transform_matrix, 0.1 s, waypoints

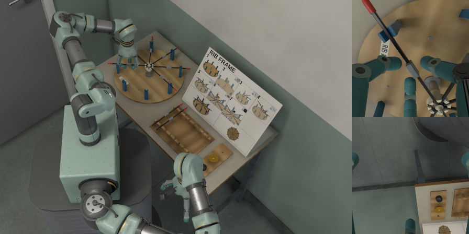R 327 -131 225, 0 0 -100, 0 100 0, 142, tips 0 -82 147, 71 41 147, -71 41 147. L 146 628 81, 0 0 -100, 14 99 0, 30, tips 0 24 147, 19 -11 146, -19 -11 146. Base. Camera 189 -698 1592, 9 55 -83, 100 -9 4
right matrix: -1.000 0.001 -0.002 0.327 0.001 1.000 -0.002 -0.131 0.002 -0.002 -1.000 0.225; gripper: 0.142; thumb: 0.000 -0.082 0.147; index: 0.071 0.041 0.147; middle: -0.071 0.041 0.147
left matrix: -0.990 0.143 0.000 0.146 0.143 0.990 0.003 0.628 0.000 0.003 -1.000 0.081; gripper: 0.030; thumb: 0.000 0.024 0.147; index: 0.019 -0.011 0.146; middle: -0.019 -0.011 0.146
base: 0.000 0.000 0.000

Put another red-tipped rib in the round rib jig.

right matrix: -1.000 0.001 -0.001 0.327 0.001 1.000 -0.001 -0.132 0.001 -0.001 -1.000 0.225
left matrix: -0.988 0.157 -0.001 0.146 0.157 0.988 0.003 0.627 0.001 0.002 -1.000 0.094; gripper: 0.043; thumb: 0.000 0.030 0.147; index: 0.026 -0.015 0.147; middle: -0.026 -0.015 0.147
base: 0.000 0.001 -0.001
